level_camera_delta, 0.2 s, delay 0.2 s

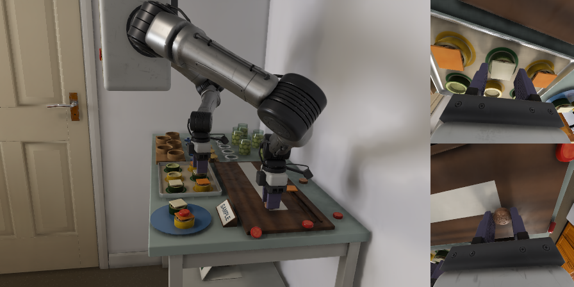R 186 449 899, 0 100 0, 15 0 -99, 32. L -39 444 1150, 0 100 0, 29 0 -96, 51. Base. Camera 495, 1 29 96, 100 -4 0

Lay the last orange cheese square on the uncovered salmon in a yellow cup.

R441468515500500500499 L554474504500506500500 B500500500
